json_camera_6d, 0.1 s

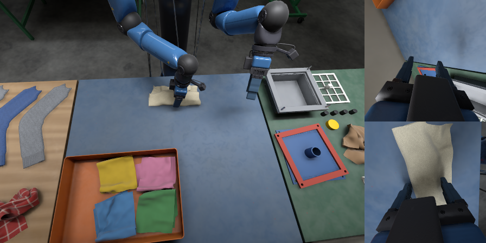R -28 -116 783, -21 37 90, 1 -92 39, 78. L 243 -103 575, -4 84 53, 32 -49 81, 60. Base. Camera 704, 6 -39 -92
{"right": {"position": [-0.028, -0.116, 0.783], "rotation": [-0.977, -0.094, -0.191, 0.014, -0.923, 0.385], "gripper": 0.078}, "left": {"position": [0.243, -0.103, 0.575], "rotation": [-0.946, -0.208, 0.250, 0.322, -0.493, 0.808], "gripper": 0.060}, "base": [0.000, 0.000, 0.000]}

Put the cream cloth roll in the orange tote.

{"right": {"position": [-0.029, -0.114, 0.789], "rotation": [-0.977, -0.093, -0.191, 0.013, -0.922, 0.386], "gripper": 0.078}, "left": {"position": [0.243, -0.103, 0.575], "rotation": [-0.946, -0.208, 0.250, 0.322, -0.493, 0.808], "gripper": 0.060}, "base": [0.000, 0.000, 0.000]}
